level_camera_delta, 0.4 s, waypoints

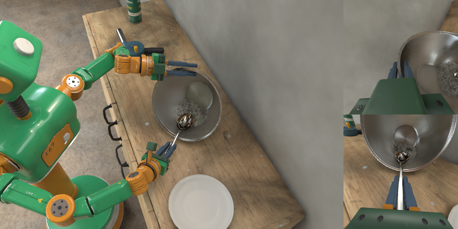R -3 851 505, 41 45 79, 89 -3 -45, 12. L 71 655 680, 98 17 6, -10 83 -55, 16. Camera 878, 0 80 60, 100 0 0

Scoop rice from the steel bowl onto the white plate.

R501462496500501499497 L499499500500500500484
